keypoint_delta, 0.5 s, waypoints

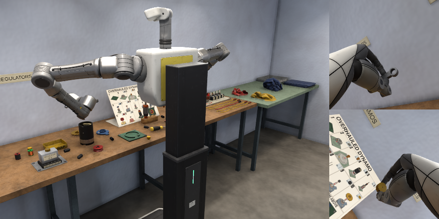R -33 444 2064, -28 71 65, -75 -58 30, 9, tips 16 33 134, 17 68 135, 7 48 67, -11 47 60. L -616 498 1642, -54 69 48, 64 71 -30, 0, tips 18 -39 122, 19 -63 123, 7 -49 68, -11 -47 60. Base. Camera 1538, 0 30 95, 100 -1 0

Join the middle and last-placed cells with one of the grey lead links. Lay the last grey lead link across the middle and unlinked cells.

R505502503492494503505504497t502520493i503480493r500500500 L504498503496497501502504498t501486494i502512495m500500500r500500500 B481372413
